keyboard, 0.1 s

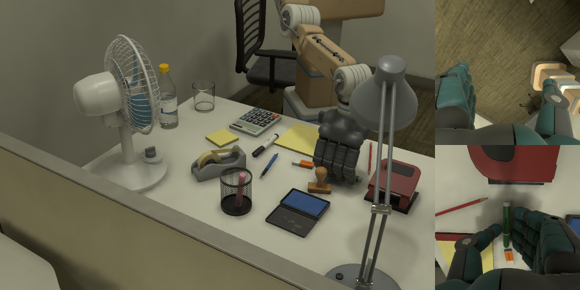R 318 786 1116, -1 100 0, -57 0 -82, 25, tips 0 -27 180, 43 24 184, 14 24 184, -14 24 184, -43 24 184. L 1172 395 1477, 0 100 -3, -98 0 -18, 156, tips 0 97 180, 43 -93 183, 14 -93 183, -14 -93 183, -43 -93 183. Camera 815, -2 53 85, 100 3 0

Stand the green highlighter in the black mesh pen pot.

-
